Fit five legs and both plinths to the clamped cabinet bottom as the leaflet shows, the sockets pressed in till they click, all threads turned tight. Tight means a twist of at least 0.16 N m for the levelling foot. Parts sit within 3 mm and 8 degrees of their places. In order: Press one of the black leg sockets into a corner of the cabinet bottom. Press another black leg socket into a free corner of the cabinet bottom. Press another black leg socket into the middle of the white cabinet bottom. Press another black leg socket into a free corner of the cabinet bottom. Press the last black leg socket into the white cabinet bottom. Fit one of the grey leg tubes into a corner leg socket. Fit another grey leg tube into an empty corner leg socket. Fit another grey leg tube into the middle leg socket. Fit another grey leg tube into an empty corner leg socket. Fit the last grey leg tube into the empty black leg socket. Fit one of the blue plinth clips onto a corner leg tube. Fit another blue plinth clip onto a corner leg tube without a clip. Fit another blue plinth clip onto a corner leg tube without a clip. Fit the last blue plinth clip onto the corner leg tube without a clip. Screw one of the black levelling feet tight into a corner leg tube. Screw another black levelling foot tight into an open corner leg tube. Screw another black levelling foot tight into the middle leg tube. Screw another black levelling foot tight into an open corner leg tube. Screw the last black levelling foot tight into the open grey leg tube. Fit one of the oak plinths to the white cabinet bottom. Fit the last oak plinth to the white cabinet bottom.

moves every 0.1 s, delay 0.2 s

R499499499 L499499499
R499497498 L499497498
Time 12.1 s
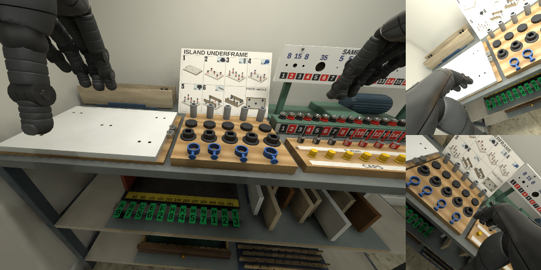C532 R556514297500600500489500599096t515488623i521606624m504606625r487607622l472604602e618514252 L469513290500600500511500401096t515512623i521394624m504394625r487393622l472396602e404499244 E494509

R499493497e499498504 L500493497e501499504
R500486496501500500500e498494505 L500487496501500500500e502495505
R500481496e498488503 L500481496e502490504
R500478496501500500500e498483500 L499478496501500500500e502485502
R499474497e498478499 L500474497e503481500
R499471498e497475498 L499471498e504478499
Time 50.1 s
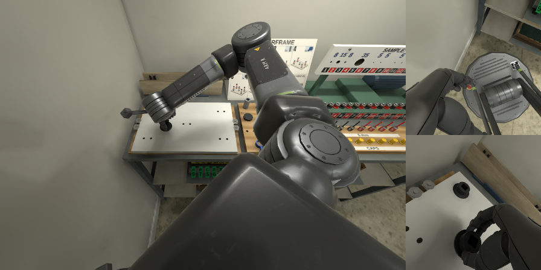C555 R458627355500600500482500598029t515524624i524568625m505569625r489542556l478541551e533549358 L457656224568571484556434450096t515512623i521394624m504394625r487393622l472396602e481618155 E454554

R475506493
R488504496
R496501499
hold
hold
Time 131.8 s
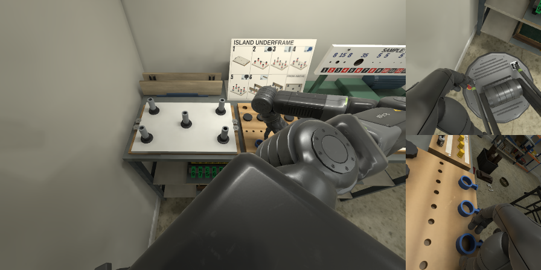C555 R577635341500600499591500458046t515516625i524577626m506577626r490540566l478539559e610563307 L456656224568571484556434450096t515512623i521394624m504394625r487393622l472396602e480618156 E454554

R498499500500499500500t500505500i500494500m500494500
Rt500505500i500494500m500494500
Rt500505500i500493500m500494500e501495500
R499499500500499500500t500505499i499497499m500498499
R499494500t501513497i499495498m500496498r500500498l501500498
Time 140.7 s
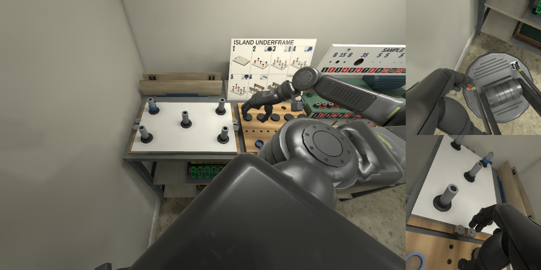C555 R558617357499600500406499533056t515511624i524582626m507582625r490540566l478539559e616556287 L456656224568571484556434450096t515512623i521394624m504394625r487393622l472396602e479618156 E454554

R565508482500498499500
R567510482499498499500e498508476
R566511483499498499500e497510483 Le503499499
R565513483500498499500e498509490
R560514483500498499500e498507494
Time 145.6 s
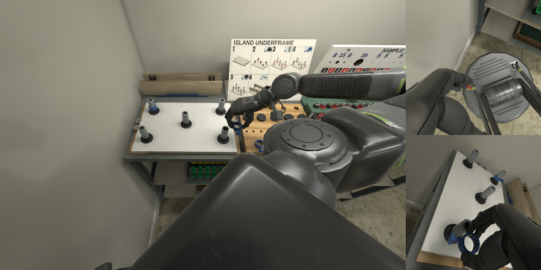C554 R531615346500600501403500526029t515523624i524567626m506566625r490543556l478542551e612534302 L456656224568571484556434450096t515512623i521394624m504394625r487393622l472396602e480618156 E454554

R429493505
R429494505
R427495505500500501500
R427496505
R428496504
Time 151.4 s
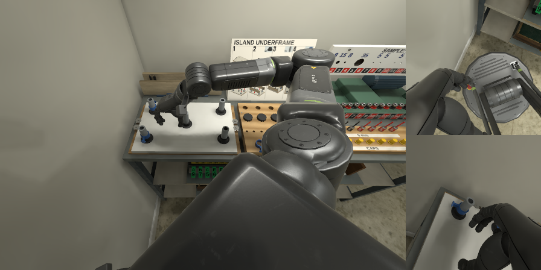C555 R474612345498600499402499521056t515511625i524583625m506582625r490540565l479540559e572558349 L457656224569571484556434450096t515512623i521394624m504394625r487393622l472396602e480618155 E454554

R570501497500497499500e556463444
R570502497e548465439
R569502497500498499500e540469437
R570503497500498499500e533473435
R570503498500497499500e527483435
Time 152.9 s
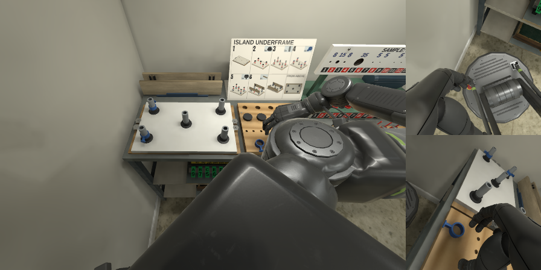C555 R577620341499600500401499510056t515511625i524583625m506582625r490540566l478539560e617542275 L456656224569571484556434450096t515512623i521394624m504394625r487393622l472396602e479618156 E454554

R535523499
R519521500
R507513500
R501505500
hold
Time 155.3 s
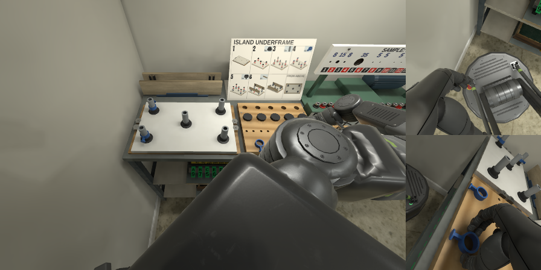C555 R596637341500600500400500508036t515520625i524571625m506571625r490540566l478539560e617552276 L456656224568571484556434450096t515512623i521394624m504394625r487393622l472396602e479618156 E454554

R499493500t500500499i500496500m500500499
R498488500t500505499i500499500m500498499
R492484501t501513497i499497499m500495498r500501498l501500498
R483482503t502519496i499494498m500491497r500500497
R469481505t501514497i499494499m500492498l501501497
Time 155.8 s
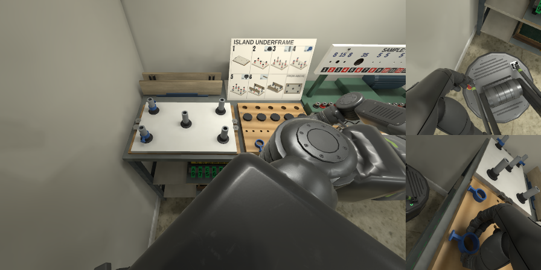C555 R596634341500600500400500507032t515521624i524568626m506569625r490540566l478539560e617552275 L456656224568571484556434450096t515512623i521394624m504394625r487393622l472396602e479618156 E454554

R457479506i499494499r500500497
R445479508r500500497l501501497
R439479509e499484516
R435480510r500500497l500500498
R434481509t501514497i499494498m500492497l500500498
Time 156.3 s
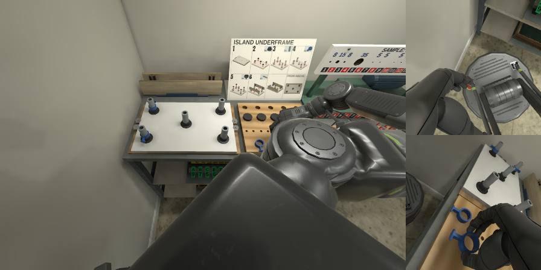C555 R578625344501600500400501507030t515523624i524568625m506568626r490540561l479540555e617546277 L456656224568571484556434450096t515512623i521394624m504394625r487393622l472396602e479618156 E454554

R434482509t501516497i499493498m500491497r500501497l500500498
R434483509t501517496i499492498l500501498
R434485510t501518496m499490497r500501498l500501498
R435487509500501501500t501519495m499490496r500501498
R441490508l500501499
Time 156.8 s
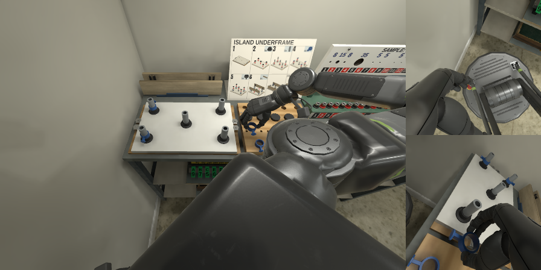C555 R547616348501600500400501507030t515523624i524568625m506568626r490541558l479541552e615539292 L456656224568571484556434450096t515512623i521394624m504394625r487393622l472396602e479618156 E454554

R449493507i499492498r500501499
R462497505
R475500503
R488501502
hold
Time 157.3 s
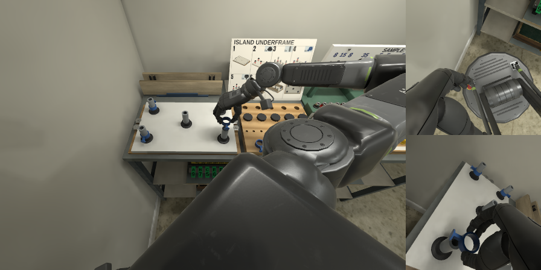C555 R523613351500600500400500508029t515524624i524568625m506568625r490542556l478542551e609539312 L457656224569571484556434450096t515512623i521394624m504394625r487393622l472396602e480618156 E454554

hold
hold
hold
R498500500
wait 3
R503502493
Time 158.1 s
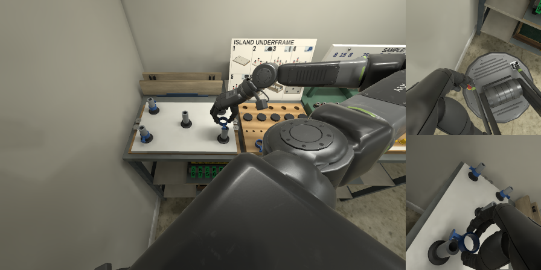C555 R521614351500600500400500508029t515524624i524568625m506568625r490542556l478542551e607540315 L457656224568571484556434450096t515512623i521394624m504394625r487393622l472396602e480618156 E454554

R507505487499500500500
R507508486498500500500
R504509491
R501510497
R499510500
R498514500
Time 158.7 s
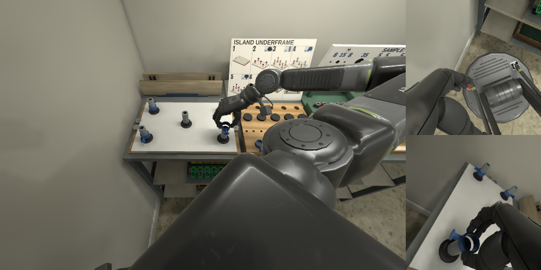C555 R524617347500600498400500508029t515524624i524568625m506568625r490542556l478542551e608538312 L457656224568571484556434450096t515512623i521394624m504394625r487393622l472396602e480618156 E454554

R498519500
R499523499
R499523500
R499520500
R499515500
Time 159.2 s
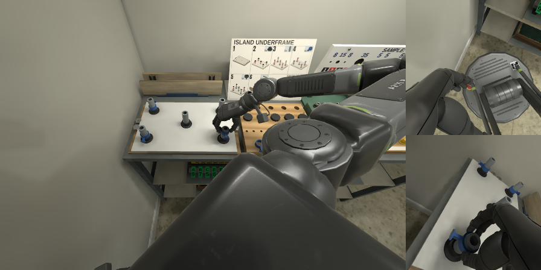C555 R524625347500600498400500508029t515524624i524568625m506568625r490542556l478542551e607539315 L457656224568571484556434450096t515512623i521394624m504394625r487393622l472396602e480618156 E454554

R499508500
hold
hold
Rt500514497i499494498m500493498r500501500
R498499500t500505499i500498499m500497499
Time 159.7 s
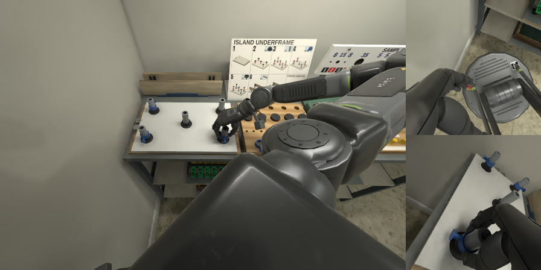C555 R524631347500600498400500508029t515524624i524568625m506568625r490542556l478542551e605541318 L457656224568571484556434450096t515512623i521394624m504394625r487393622l472396602e480618156 E454554

Rt500499500i500501500m500501500r500499500
R498497500t500499500i500501500m500501500r500499500
R499488500t500498500i500502500m500502500e505501491
R499477500t500498500i500503500m500502500
R499464500t500495500i500506500m500506500r500500501l500499501
R498456499t500490500i500511500m500511500r500498503
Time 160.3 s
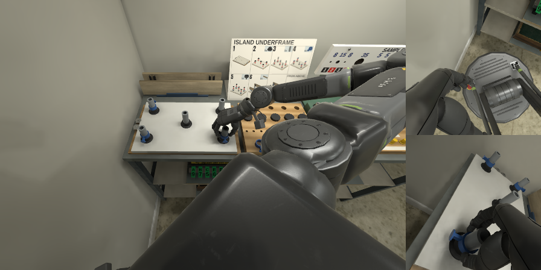C555 R524630346500600498400500508034t515521624i524570625m506570625r490542556l478542551e606541318 L457656224569571484556434450096t515512623i521394624m504394625r487393622l472396602e480618156 E454554

R500458499t500492500m500510500r500499506l501498505
R504468499500499500500r500499504l500499503
R514482498500497500500i500503500m501503500r500500503l501499506
R524493496500495500500r500500502
R537506493500493500500l501499504
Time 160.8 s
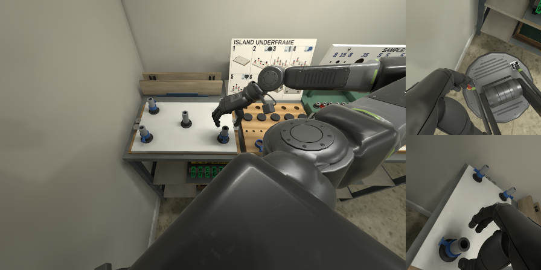C555 R525612346500600499400500507054t515512624i524581625m506581625r490540561l478540555e610538309 L457656224569571484556434450096t515512623i521394624m504394625r487393622l472396602e480618156 E454554

R546517490500491500500r500500502l500500502
R552526489501490499500r500500502
R552532490501490499500
R548534491501491499500r500500502
R541532492501492499500e504515484
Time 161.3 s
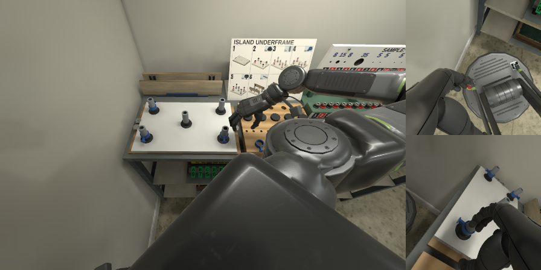C555 R544616343500600499400499495056t515511624i524582625m507582625r491540564l479539559e615539295 L457656224568571484556434450096t515512623i521394624m504394625r487393622l472396602e480618156 E454554

R529526494501493499500e503513490
R518519496
R508511498500498499500
hold
hold
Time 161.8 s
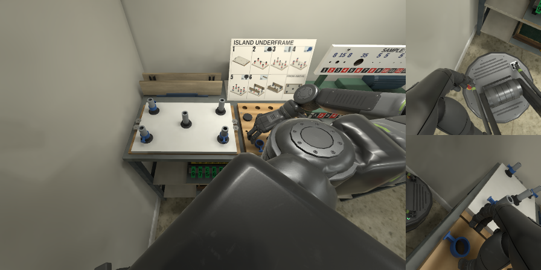C554 R562631340500600501401500483056t515511624i524582625m507582625r491540566l479539560e616545289 L456656224568571484556434450096t515512623i521394624m504394625r487393622l472396602e479618156 E454554

R498498500500500500500
hold
R499501501t500505500i500495500m500495500
R498506501
R498510501499500500500t500505500i500495500m500495500
R498512500t500504500i500495500m500495500
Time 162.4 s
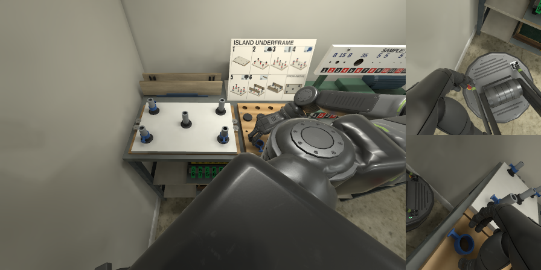C554 R563633340500600501401500483052t515513624i524580625m507580625r491540566l479539560e616545289 L456656224568571484556434450096t515512623i521394624m504394625r487393622l472396602e479618156 E454554

R498509500t500504500m500495500
Rt500504500i500496500m500495500
R499500500t500504500i500496500m500495500
R499499500500499500500t500504500i500496500m500495500
Rt500504500i500496500m500495500
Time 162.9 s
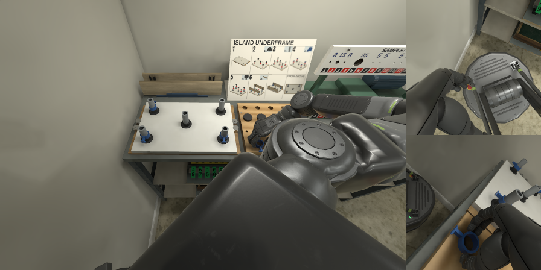C555 R562637340500600500402500483038t515520625i524573625m507573625r491540566l479539560e616547291 L456656224568571484556434450096t515512623i521394624m504394625r487393622l472396602e479618156 E454554

Rt500505500i500496500m500495500
R499496500t500500499i500496501m500499500
R499491500t500504499i499499500m500498499
R497486502500498500500t501512498i499497499m500495498r499500498l500500498
R493484507500495500500t501519496i499494498m499492497r500500497
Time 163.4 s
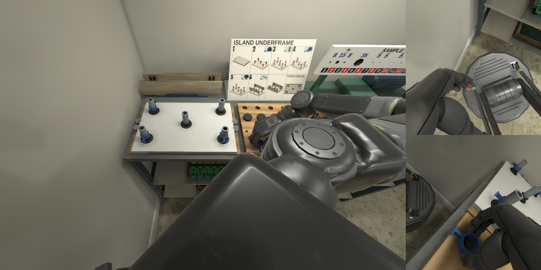C555 R563636340500600500402500482032t515521625i524569626m507568626r491540566l479539560e616547292 L456656224568571484556434450096t515512623i521394624m504394625r487393622l472396602e479618156 E454554

R488484514500495500500t501520495i499492498m499491497l501500497
R483484522500498500500t501519495i499490497m499489496r500500497
R477482529500508500500r500500497l501501498
R472480535500520500500l500500498
R471480536500533500500i499491498r500500497l500500498
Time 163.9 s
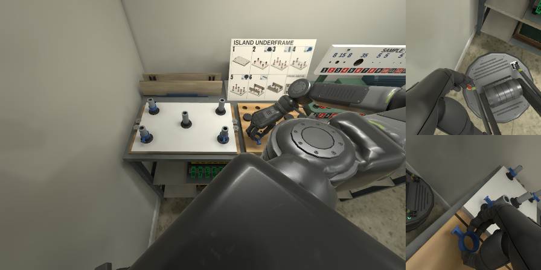C554 R558629346500600500403500478029t515524624i524569625m506567625r490540562l479539556e615546295 L456656224568571484556434450096t515512623i521394624m504394625r487393622l472396602e479618156 E454554

R473482535500542499500
R479486528501542499500r500501497l500501498
R483489520501536500500
R487492515501530500500
R489493513501528500500r499501498l500501498
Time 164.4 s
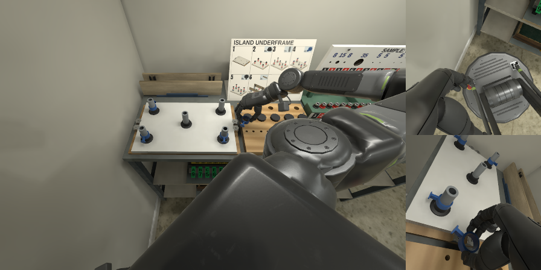C555 R546621361501600500406501534029t515524624i524569625m506567625r491540558l479540553e613540302 L456656224568571484556434450096t515512623i521394624m504394625r487393622l472396602e480618156 E454554

R490494511500525500500e489473512
R490495508500523501500e495490505
R491496508500522501500i498491498r500502499e503511499
R492496509500523500500e507524497
R491495511500526500500e506529501
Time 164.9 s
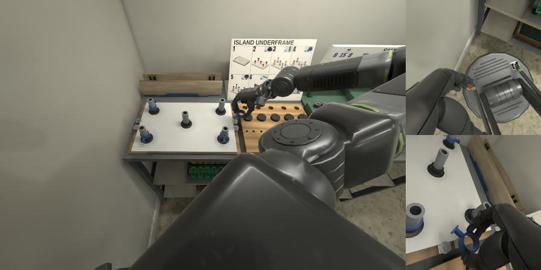C555 R542618367500600500429500570029t515524624i524569625m506567625r490541556l478541551e608528307 L457656224569571484556434450096t515512623i521394624m504394625r487393622l472396602e480618156 E454554

R489495513500534500500
R488493515500541500500
R487493517501546499500
R487493517501549499500
R487494516500550500500
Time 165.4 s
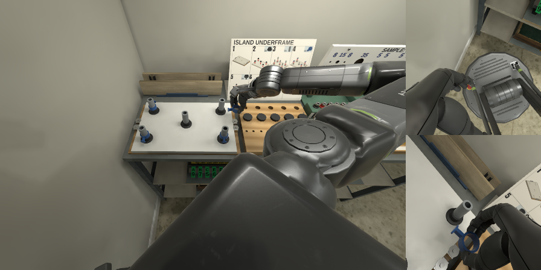C555 R538616373500600499475500597029t515524624i524569625m505567625r490543556l478541551e609541311 L456656224568571484556434450096t515512623i521394624m504394625r487393622l472396602e480618156 E454554

R488495514500549500500
R489496513500548499500
R489496512499549499500
R489497512499549499500
R490498511499548499500e457508534
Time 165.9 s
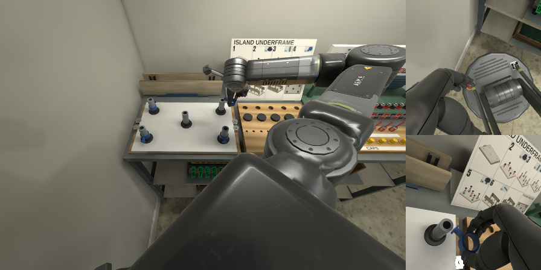C555 R533614380500600501553499585029t515524624i524569625m505567625r490543556l478541551e595549333 L457656224568571484556434450096t515512623i521394624m504394625r487393622l472396602e480618156 E454554

R491499509499544499500t500518495m501490497e462505526
R493500508500537500500e471503518
R494502505500527500500e479502512
R496502503500518500500
R498501501500509500500
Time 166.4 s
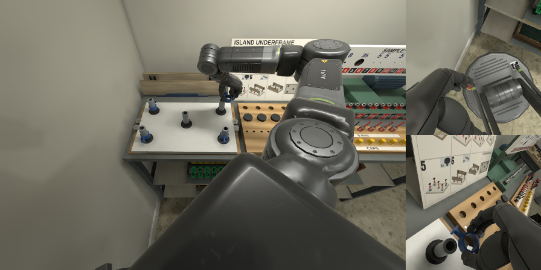C555 R529613385500600500596500529029t514524624i524569625m507568626r490543556l478541551e576552347 L457656224568571484556434450096t515512623i521394624m504394625r487393622l472396602e480618155 E454554

hold
R499500500
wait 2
R494501504500500499500
R487504509501500498500
R485507510501500497500
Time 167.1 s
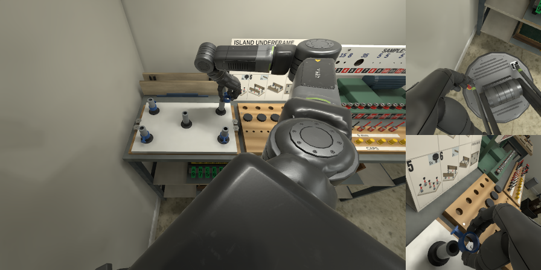C555 R528614385500600500598500518029t514524624i524569625m507568626r490543556l478541551e572553349 L457656224568571484556434450096t515512623i521394624m504394625r487393622l472396602e480618155 E454554

R489510507
R495510503501500499500
R498510500
R499512500
R499517500
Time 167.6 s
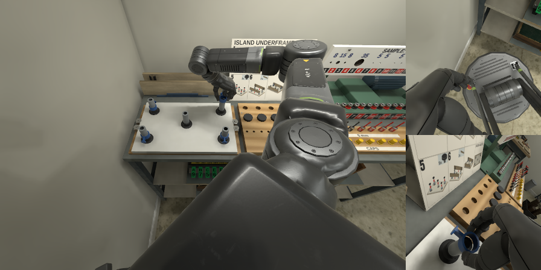C555 R524618388503600501598497518029t514524624i524569625m507568626r490543556l478541551e567555352 L457656224569571484556434450096t515512623i521394624m504394625r487393622l472396602e480618155 E454554

R498522500
R499524500
R499521500t502519495m499490496
R499517500
R498510500
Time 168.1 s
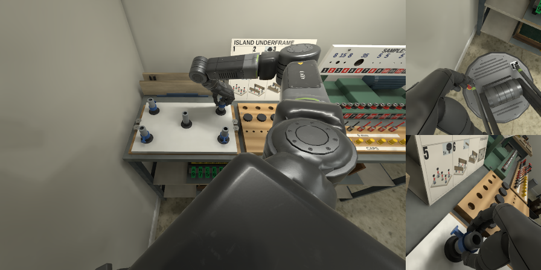C555 R524627388503600502598497518029t514524624i524569625m507568626r490543556l478541551e565558352 L457656224568571484556434450096t515512623i521394624m504394625r487393622l472396602e480618155 E454554

hold
hold
hold
R499500500t501512498i499494499m500493498
Rt500503500i500499500m500498500
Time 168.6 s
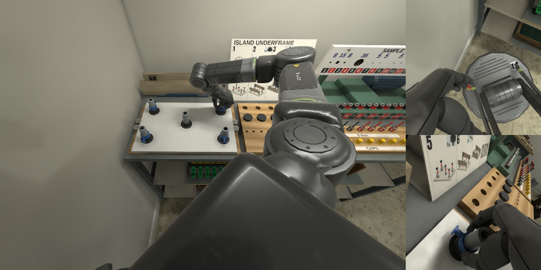C555 R524632389503600502598497518029t515524624i524569625m506567625r490543556l478541551e564559352 L457656224568571484556434450096t515512623i521394624m504394625r487393622l472396602e480618155 E454554

Rt500499500i500501500m500501500
R499498500t500499500i500502500m500502500
R499488500t500498500i500502500m500502500
R499475500t500498500i500502500m500503500
R499461500t500494500i500506500m500508500r500499502l500499501
R499456499t500490500i500511500m500512500r500497503l500499504e506485499
R499459500i500509500r500498506l500499503
R499469500r500499504l501499506
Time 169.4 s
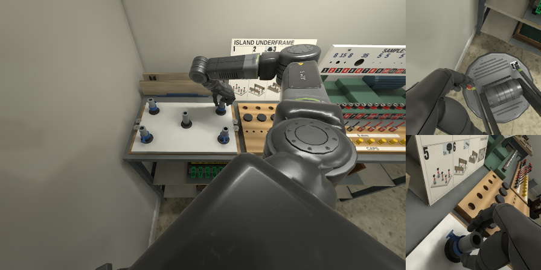C555 R524624388503600502598497518038t515520625i524573625m506572626r490543556l478541551e566557352 L457656224569571484556434450096t515512623i521394624m504394625r487393622l472396602e480618155 E454554

R498484500l501499504e501492500
R498493500r500500502l501499504
Rr500500502l500500502
Rr500500502
Rr500500502l500500501
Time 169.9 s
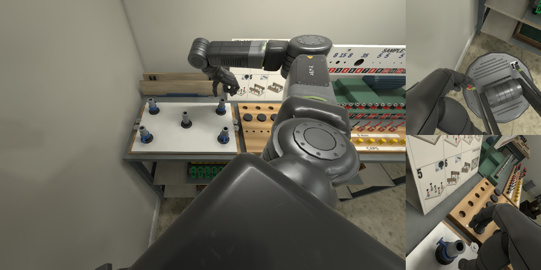C555 R524611389503600502598497518056t514511625i524582625m506582626r490541562l479539558e567552352 L457656224568571484556434450096t515512623i521394624m504394625r487393622l472396602e480618155 E454554

Rr500500502 B497503500
Rr500500502 B489512499
B478523498
B472530498
B474528498
B484518499
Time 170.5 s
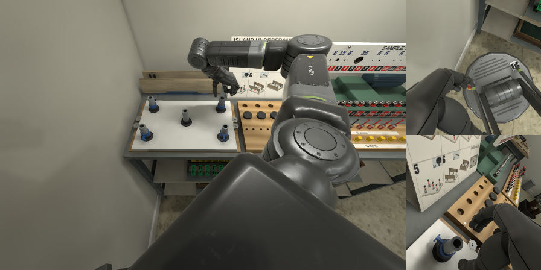C555 R524612387503600501598497518056t515511625i524582625m506582626r490540566l479539560e567552349 L457656222569571483556434450096t515512623i521394624m504394625r487393622l472396602e480618152 E454554

hold
hold
hold
hold
hold
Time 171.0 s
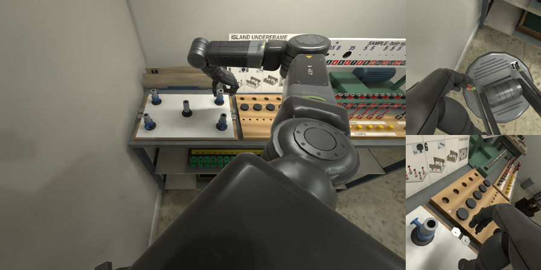C554 R524611390503600502598497518056t514511625i524582625m506582626r490540566l479539560e566552354 L457656225569571484556434450096t515512623i521394624m504394625r487393622l472396602e480619158 E454554

hold
hold
hold
hold
hold
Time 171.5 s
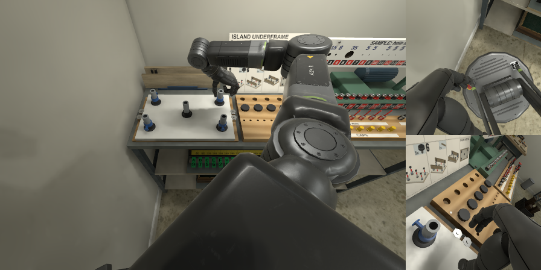C554 R524611388503600502598497518056t514511625i524582625m506582626r490540566l479539560e567552352 L457656224568571484556434450096t515512623i521394624m504394625r487393622l472396602e480618156 E454554

hold
R506497499500497500500t501498500i500502500m500502500
R514497500500493500500
R528499502500486500500i500502500
R539503503499480500500t500499500
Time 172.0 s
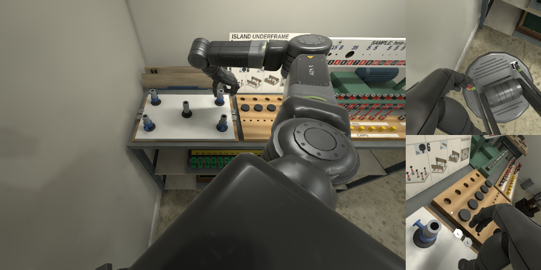C555 R525611388503600502598497519056t515511625i524582625m506583626r490540566l479539560e568552351 L457656224569571484556434450096t515512623i521394624m504394625r487393622l472396602e480618155 E454554

R552507503499475500500
R559509503499472500500
R563510503499469500500
R563510503499469500500
R563511503500469500500e545493440
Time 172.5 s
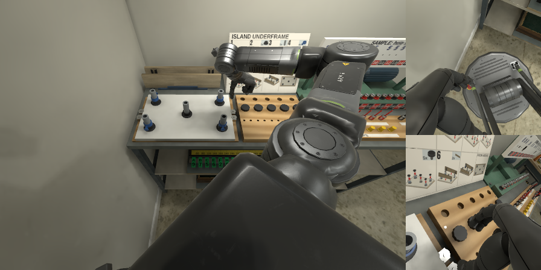C555 R545613390502600501586498550060t515509625i524584625m506584626r490540566l479539560e589550338 L457656224569571484556434450096t515512623i521394624m504394625r487393622l472396602e480618155 E454554

R563512504500469500500
R563513504500469500500
R563515504499469500500
R563515503499469500500
R561514503500470501500
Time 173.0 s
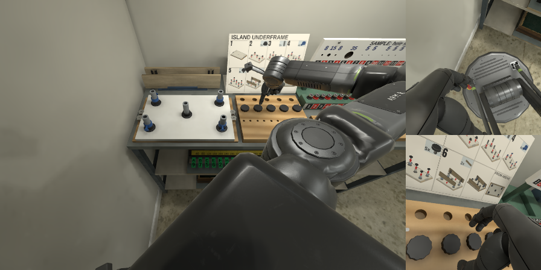C554 R576620392501600500549499587060t515509625i524584625m506584626r490540566l479539560e609547311 L456657224569571484556434450096t515512623i521394624m504394625r487393622l472396602e480618156 E454554

R551510504501475501500
R540507504501481500500
R533506504501484499500e501507498
R532506503501485499500e505529492
R534508503500483500500e505546488
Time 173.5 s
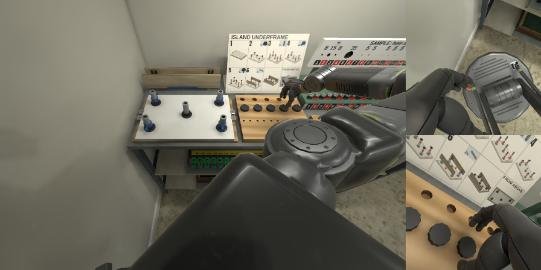C554 R603626394500600500507500600060t515509625i524584625m506584626r490540566l479539560e612540302 L456657224568571484556434450096t515512623i521394624m504394625r487393622l472396602e479618156 E454554

R535510502500481500500 Le501499499
R531511502500482500500e497549502
R523509501500486500500e495537507
R512507501500492500500
R504502500
